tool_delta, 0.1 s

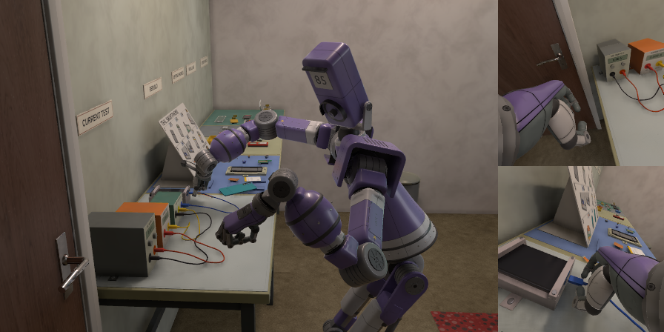R -237 700 1880, -30 95 5, 10 -2 99, 9, tips 17 30 106, 18 65 108, 7 43 73, -10 41 64. L -41 566 1140, -5 96 28, 98 0 17, 12, tips 17 -28 107, 17 -66 107, 6 -44 74, -10 -40 66. Base. Camera 1667, -1 29 96, 100 2 0

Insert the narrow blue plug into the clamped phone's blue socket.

R489500496502504499499t500500500i500500500m500500501r500500501 L500500500500500500501t501501501i500499500m500500499r500500500 B500500500
